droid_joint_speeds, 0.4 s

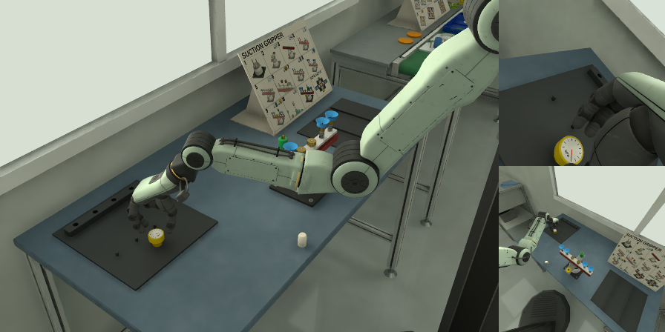R joints 15 26 73 -2 -62 3, 738 -160 67, 0 0 -100, 95 -31 0, 47, tips 19 23 148, 31 89 150, 8 89 150, -13 48 79. Torso joints 737. Base. Camera 592 812 916, -8 -82 -57, -100 10 -1

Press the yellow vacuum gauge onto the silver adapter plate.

[0.00, 0.00, -0.18, 0.00, 0.18, 0.01, 0.73, 0.000, 0.018, 0.000, 0.000, -0.018, 0.000, 0.000, -0.022, 0.000, 0.000, 0.000, 0.000, 0.000, 0.000, 0.000, 0.000]
